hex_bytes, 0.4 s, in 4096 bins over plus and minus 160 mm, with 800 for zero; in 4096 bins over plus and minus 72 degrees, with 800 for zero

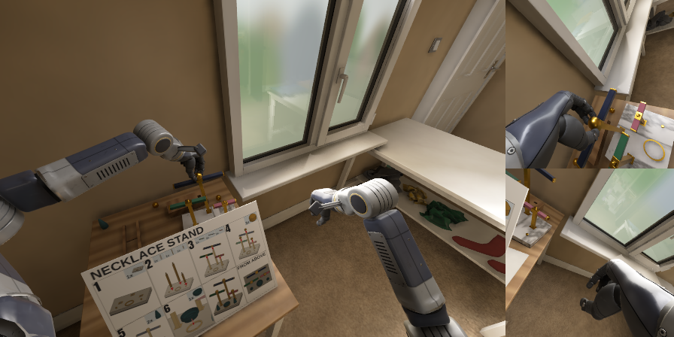R 200 502 371, 0 100 0, -23 0 97, 11, tips 15 29 124, 15 65 125, 6 43 74, -10 40 66, -22 39 60. L -196 446 508, 0 100 -2, -23 -2 -97, 17, tips 16 -30 124, 24 -65 126, 5 -60 124, -10 -41 57, -22 -41 52. Base. Head 4 39. Camera 1432, 0 64 77, 100 0 0

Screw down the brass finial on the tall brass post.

800800800800800800E3B80080080080080080080080080080080080080080080080B7EB7FD7FD7F7C02FA88008008008008008008008008008017E97F77F97F47F2800800800800800
